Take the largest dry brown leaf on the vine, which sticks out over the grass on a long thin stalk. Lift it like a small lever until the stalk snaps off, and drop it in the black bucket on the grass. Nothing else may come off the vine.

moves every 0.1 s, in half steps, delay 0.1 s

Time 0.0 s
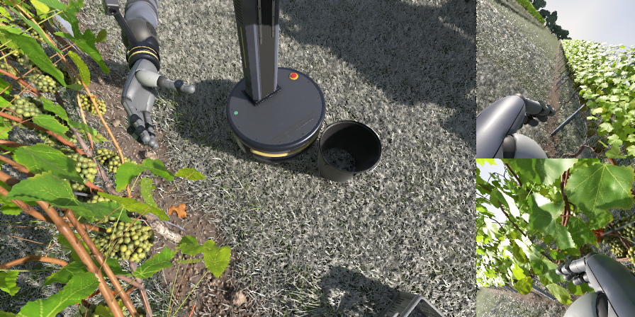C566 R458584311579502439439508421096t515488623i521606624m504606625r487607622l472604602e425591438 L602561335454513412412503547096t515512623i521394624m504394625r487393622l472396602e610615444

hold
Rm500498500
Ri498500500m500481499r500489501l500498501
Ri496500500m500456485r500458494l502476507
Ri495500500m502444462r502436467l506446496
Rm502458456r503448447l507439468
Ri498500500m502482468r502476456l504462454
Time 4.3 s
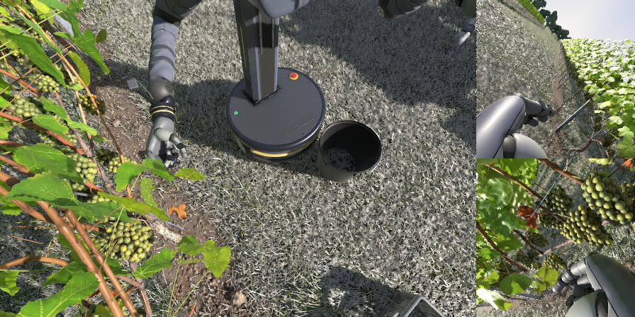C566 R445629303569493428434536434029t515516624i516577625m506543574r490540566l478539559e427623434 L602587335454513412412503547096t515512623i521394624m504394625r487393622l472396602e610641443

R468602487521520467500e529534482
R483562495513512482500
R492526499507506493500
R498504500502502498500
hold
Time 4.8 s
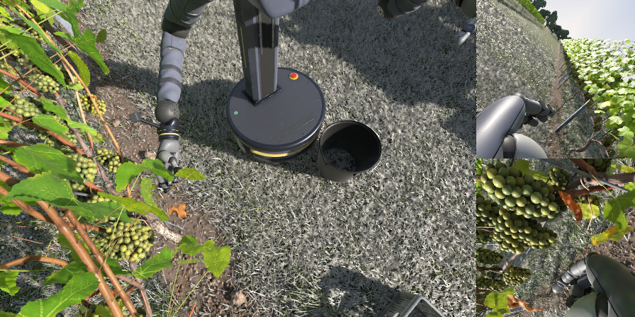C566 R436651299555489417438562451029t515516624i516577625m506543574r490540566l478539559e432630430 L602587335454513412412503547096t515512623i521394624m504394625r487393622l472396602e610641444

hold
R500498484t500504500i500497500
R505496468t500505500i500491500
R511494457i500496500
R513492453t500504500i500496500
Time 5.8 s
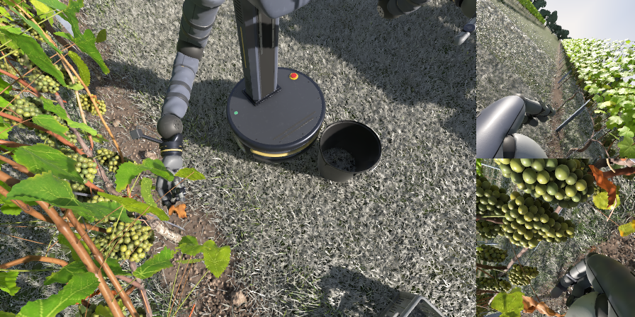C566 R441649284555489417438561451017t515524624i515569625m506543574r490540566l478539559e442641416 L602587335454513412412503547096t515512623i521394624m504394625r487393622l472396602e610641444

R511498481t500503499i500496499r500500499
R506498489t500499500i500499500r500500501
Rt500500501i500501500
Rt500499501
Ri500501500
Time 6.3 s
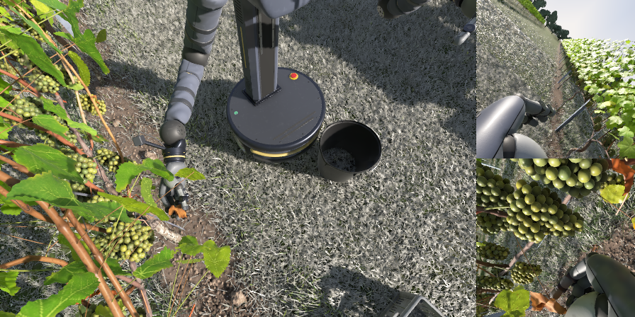C566 R444648280555489417438562451015t515525624i515568625m506543574r490540566l478539559e446644411 L602587335454513412412503547096t515512623i521394624m504394625r487393622l472396602e610641444

Rt500505500i500496500
Rt500506500
Rt500506500i500496500
Rt500505500i500496500
Rt500505500i500496500
Rt500505500i500495500
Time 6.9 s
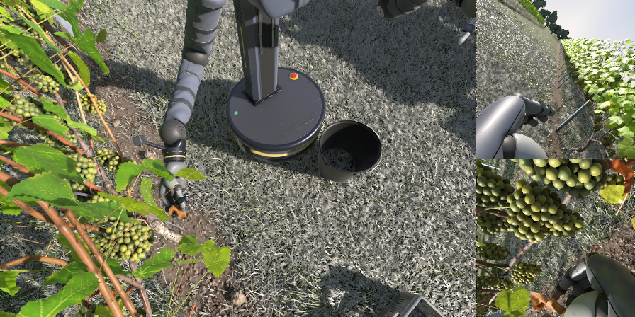C566 R444648280555489417438562451007t515532625i516564625m506543574r490540567l478539559e446644411 L602587335454513412412503547096t515512623i521394624m504394625r487393622l472396602e610641444

Rt500505500i500495500
Rt500505500i501495500
Rt500505500i501495500
Rt499506499
Rt500505498i500496498m500500499r500500499
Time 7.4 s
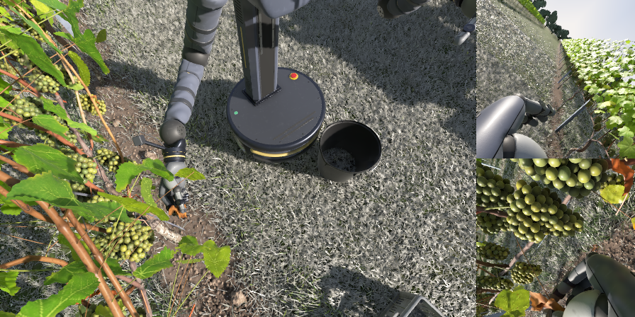C566 R444648280555489417438562451000t515538625i516558626m506543574r490540567l478539559e446644411 L602587335454513412412503547096t515512623i521394624m504394625r487393622l472396602e610641444

Ri500496498m500500497r500500497l501500498
hold
R502492502502500498500m500500497r500500497l501500497
R502484502m500500497r500500497
R502474502505500497500
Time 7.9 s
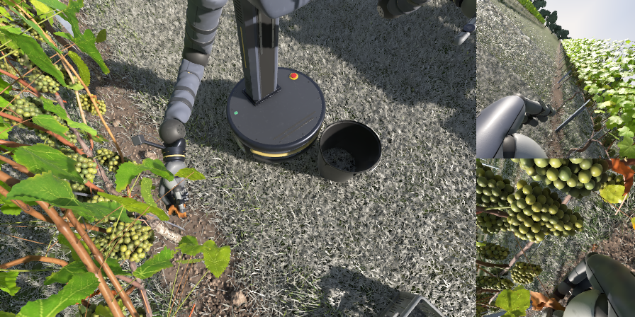C566 R444647280555490417439562452000t515540624i516557625m506544571r490540563l479539557e446644411 L602587335454513412412503547096t515512623i521394624m504394625r487393622l472396602e610641444

R502466502507500493500
R502462502507500493500m500500499r500501499l500501499
R502462500507500493500e491500491
R500462498507500493500e486498488
R498464500507498495500e488498484
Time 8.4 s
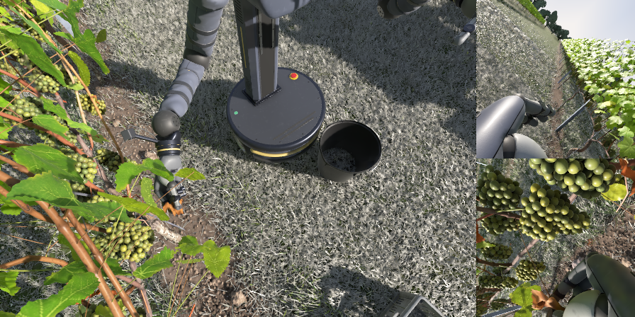C566 R444638281554492416442569456000t515539624i516557625m506544569r490541561l479540555e447645409 L602587335454513412412503547096t515512623i521394624m504394625r487393622l472396602e610641444

R498462498507498495500e489498482
R497462495507500493500e485496479
R497464495507500493500
R495462495507500493500
R495464493507500493500
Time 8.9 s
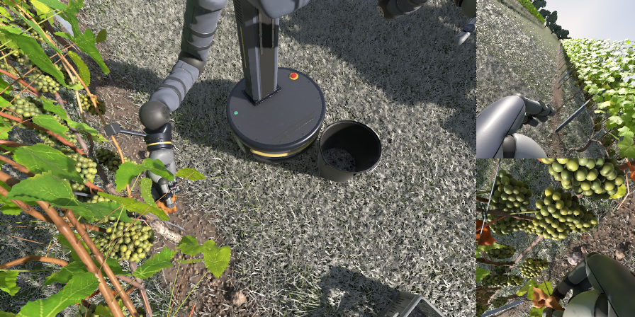C566 R443629280554494416446575461000t516539624i516557625m506544569r490541561l479540555e443644404 L602587335454513412412503547096t515512623i521394624m504394625r487393622l472396602e610641443

R493464491507500495500
R491464491507500495500
R491464491507500493500
R492466489507500493500
R490466488507500495500
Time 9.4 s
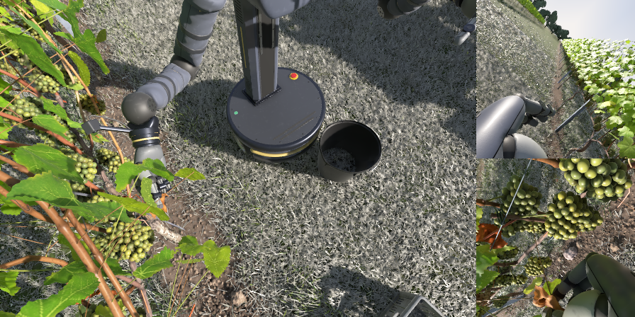C566 R441620277554497416451580466000t516539624i516558625m506544569r490541561l479540555e438642397 L602587335454513412412503547096t515512623i521394624m504394625r487393622l472396602e610641443

R488468488507500495500
R488468486505500493500
R490474488505500495500
R493480491505500497500t499503499
R497488495t500503499
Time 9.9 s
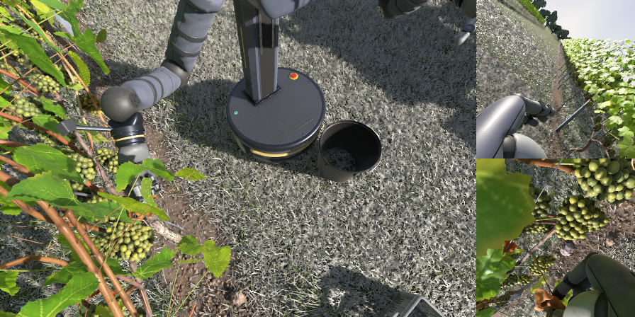C566 R438612274554499416455584471000t516541624i516556625m506544569r490541561l479540555e432638388 L602587335454513412412503547096t515512623i521394624m504394625r487393622l472396602e610641443

hold
hold
Rt500502499
R500500500e489494504
Re469478516
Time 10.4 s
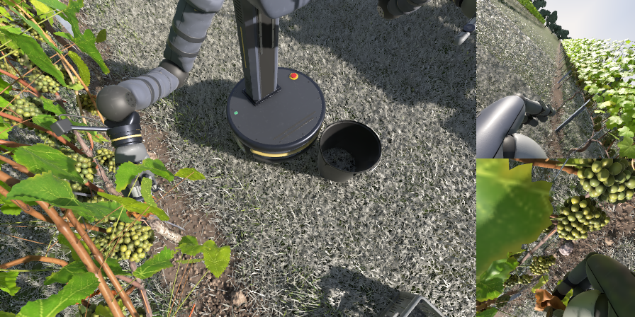C566 R438611274554499416456585471000t516541624i516556625m506544569r490541561l479540555e431637387 L602587335454513412412503547096t515512623i521394624m504394625r487393622l472396602e610641443

R498500500e452464525
Re443456528
Re443452526
Re448448522
Re451444519
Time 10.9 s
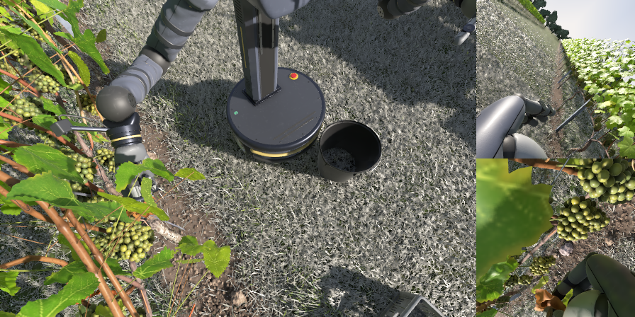C566 R438611274553500416456585471000t516541624i516556625m506544569r490541561l479540555e420628392 L602587335454513412412503547096t515512623i521394624m504394625r487393622l472396602e610641443

Re453442517
Re455440513
R515504510e467450517
R537514524500498500500e488480523
R557530537498496502500e510512530
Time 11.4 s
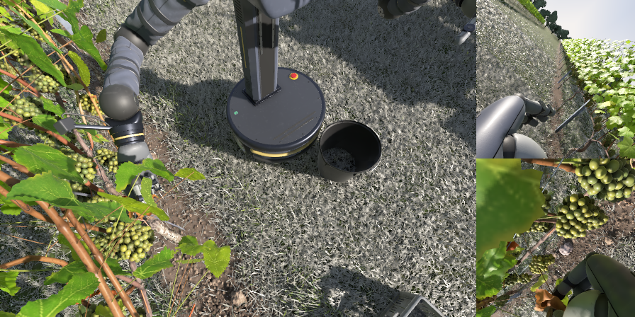C566 R440612275554500416456585471000t516541624i516556625m506544569r490541561l479540555e408613397 L602587335454513412412503547096t515512623i521394624m504394625r487393622l472396602e610641443

R570538547497494506500e521532536
R579542552495490509500e527536538
R581546555492488513500e530534543
R579552554491484519500e530530545
R579554552488480523500e530524545
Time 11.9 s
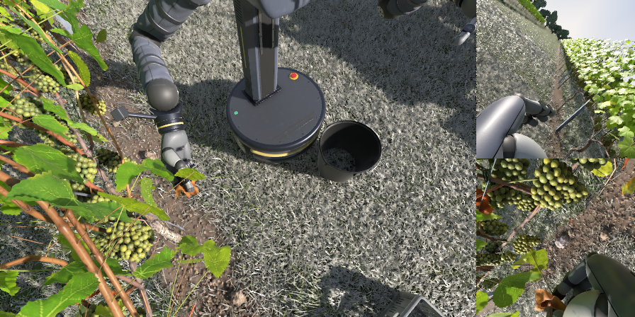C566 R460623288560500420452580464000t516541624i516556625m506544569r490541561l479540555e413620406 L602587335454513412412503547096t515512623i521394624m504394625r487393622l472396602e610641443

R575554550486476524500
R571554549486474524500
R568554547486474526500
R568554545486476526500e520512529
R568556545486476526500
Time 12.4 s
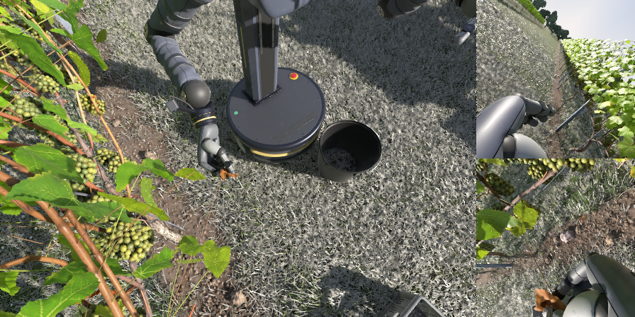C566 R480637302575507434445562443000t516541624i516556625m506544569r490541561l479540555e421625418 L602587335454513412412503547096t515512623i521394624m504394625r487393622l472396602e610641444

R566558546488474526500
R566558544486474526500
R566558544486474526500
R566558544486476526500
R566558544486476526500
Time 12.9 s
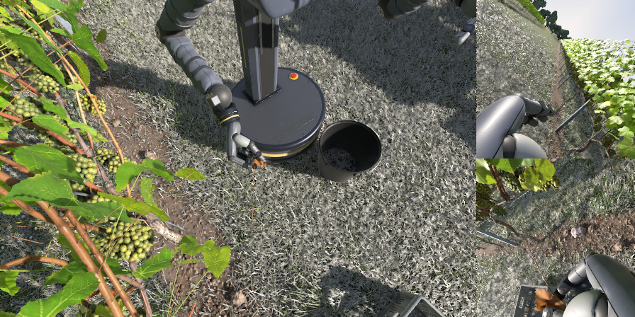C566 R498653314585519451448540424000t516541624i516556625m506544569r490541561l479540555e428629424 L602587335454513412412503547096t515512623i521394624m504394625r487393622l472396602e610641443

R566560542486474526500e520514503
R564560542488474526500
R564560542486476526500t501503499
R564560544486476526500
R566560544486474526500
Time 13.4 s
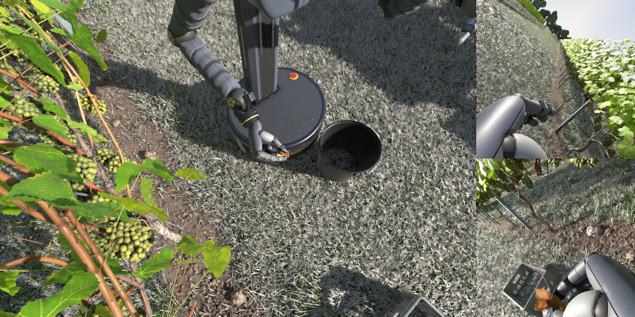C566 R516670327588535467460517410000t516541624i516556625m506544569r490541561l479540555e436634427 L602587335454513412412503547096t515512623i521394624m504394625r487393622l472396602e610641443

R566560542486474526500
R566560542486476526500
R566560544486476526500
R566560544488474526500
R566560542488474526500
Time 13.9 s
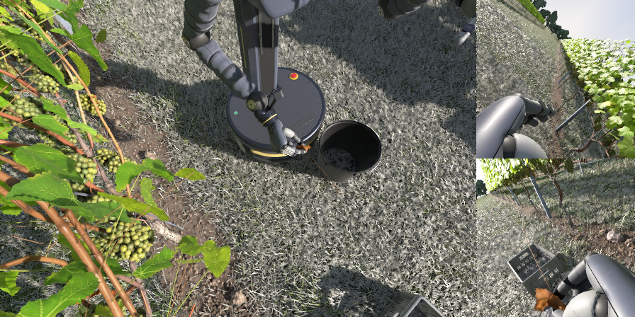C566 R534687339583552482480497402000t516541623i516556625m506544569r490541561l479540555e446639428 L602587335454513412412503547096t515512623i521394624m504394625r487393622l472396602e610641443

R566560542486476526500e540520492
R566560544486476526500e545518495
R566560544486474526500e549516495
R568558545486474526500e553516496
R570558547486476526500e554516492
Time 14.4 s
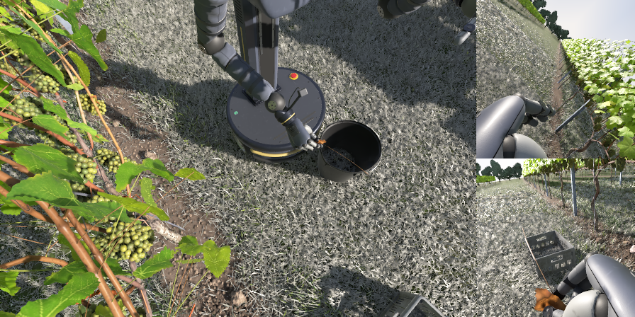C566 R551704351571570492506483402000t516541623i516556625m506544569r490541561l479540555e458644426 L602587335454513412412503547096t515512623i521394624m504394625r487393622l472396602e610641443

R570558547486476526500e549516483
R570558547486476526500e545516472
R570556547486476526500e539518457
R573554550486474526500e537520441
R573554550486474526500e541520429
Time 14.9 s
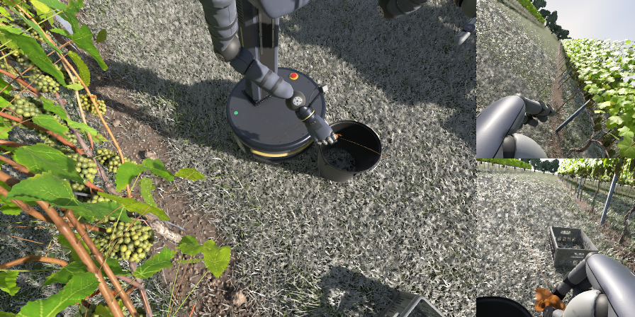C566 R570719364554584496532474409000t516541623i516556625m506544569r490541561l479540555e472648421 L602587335454513412412503547096t515512623i521394624m504394625r487393622l472396602e610641443

R570550547486476526500e549516433
R564542542488478524500e557510442
R555532537491482519500e558502454
R544524531494486515500e552498465
R527516520497492510500e536498479
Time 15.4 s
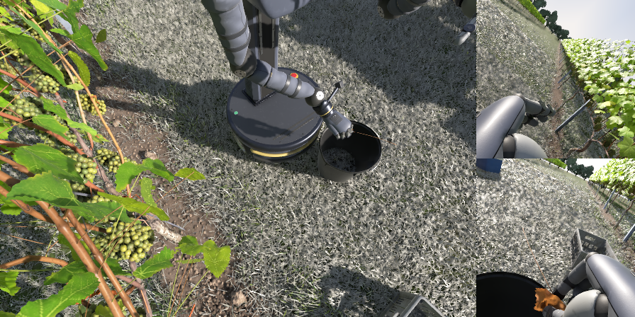C566 R586731375537593494554474420000t516541623i516556625m506544569r490541561l479540555e485652405 L602587335454513412412503547096t515512623i521394624m504394625r487393622l472396602e610641443

R513506508497496504500
hold
hold
R498498500t500501500
Ri500499500e495500491
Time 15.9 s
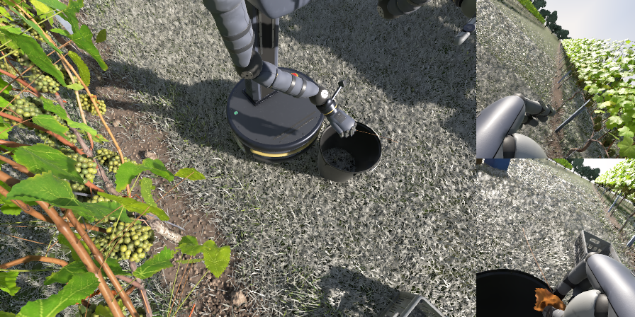C566 R588732376534594494557474422000t516541623i516556625m506544569r490541561l479540555e490651402 L602587335454513412412503547096t515512623i521394624m504394625r487393622l472396602e610641443

R500496500t500499500i500501500
Rt500498500i500503500e496502487
R502496500t500496500i499504500
R500494500t500494500i499505500e494500485
R494484501504500501500t500486500i499513500m500500502r500500502l500500502e483502481
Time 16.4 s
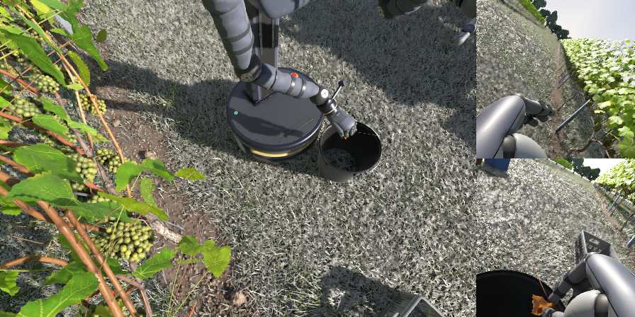C566 R589732376534594494557474422000t516538624i516559625m506544569r490541561l479540555e489652400 L602587335454513412412503547096t515512623i521394624m504394625r487393622l472396602e610641443

R490472500510498503500t499479500i499520500e468502485
R484458500513498506500t499482500m500500502r500500504e459504490
R480446499515498506500m500500502r500500502l500500502e452502483
R476436500519496507500t500495500m500500504r500500502e450500470
R473428502523496508500e451498460
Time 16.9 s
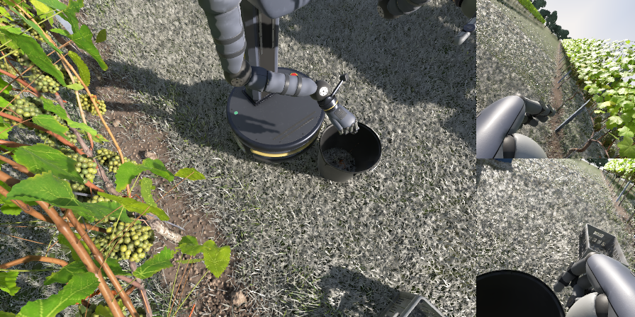C566 R584721377530595504559485421030t515516624i515579625m506544571r490541565l478540558e480652396 L602587335454513412412503547096t515512623i521394624m504394625r487393622l472396602e610641443

R473428502523496508500r500500501l500499501
R477434503521496505500
R481446503519496505500
R486458502514498504500l501500501
R492476501508498503500l501500501
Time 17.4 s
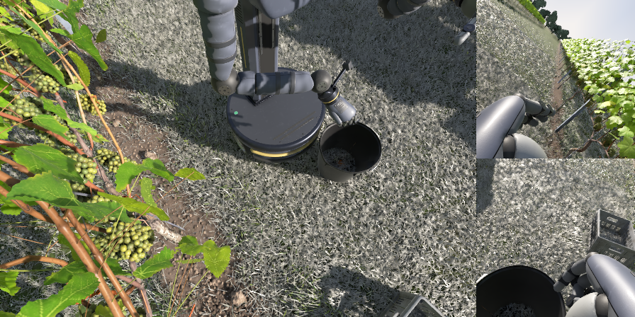C566 R578704378524594523562503422032t515514624i515579625m506544574r490540566l478539559e470651387 L602587335454513412412503547096t515512623i521394624m504394625r487393622l472396602e610641443

hold
hold
hold
hold
hold
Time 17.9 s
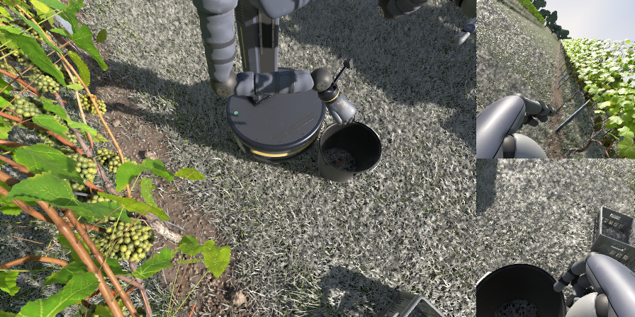C566 R577702378523594525563505422032t515514624i515579625m506544574r490541566l479539560e469651385 L602587335454513412412503547096t515512623i521394624m504394625r487393622l472396602e610641443

hold
hold
hold
hold
hold
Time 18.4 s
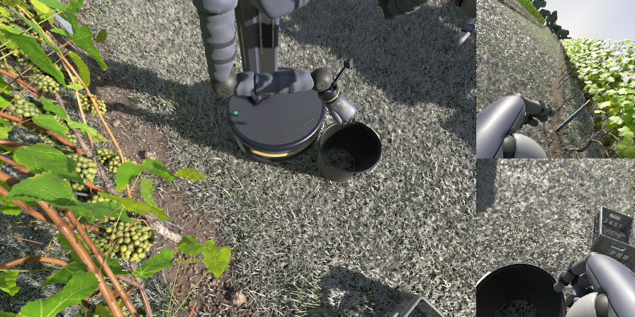C566 R577703378523594525563505422032t515514624i515579625m506544574r490541566l479539560e469651385 L602587335454513412412503547096t515512623i521394624m504394625r487393622l472396602e610641443

done
